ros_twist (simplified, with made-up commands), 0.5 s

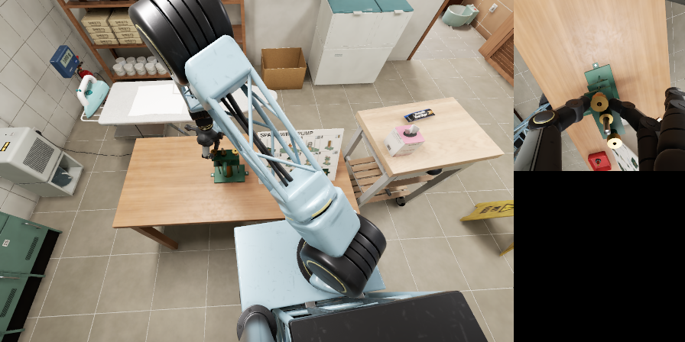R 617 309 1037, 0 0 -100, 89 -45 0, 30, tips 0 -27 176, 30 114 166, 0 26 178, -30 118 163. Base. Camera 6 193 1882, 49 -7 -87, -15 -99 0

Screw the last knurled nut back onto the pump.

twist: {linear: {x: 0.001, y: 0.000, z: -0.001}, angular: {x: -0.01, y: -0.01, z: 1.83}}
gripper: {position: 0.029}
thumb: {thumb_x: 0.000, thumb_y: 0.004, thumb_z: 0.000}
index: {index_x: 0.000, index_y: 0.021, index_z: -0.017}
middle: {middle_x: 0.000, middle_y: -0.006, middle_z: 0.000}
ring: {ring_x: 0.000, ring_y: 0.012, ring_z: -0.011}
cmd_vel: {linear: {x: 0.000, y: 0.000}, angular: {z: 0.000}}
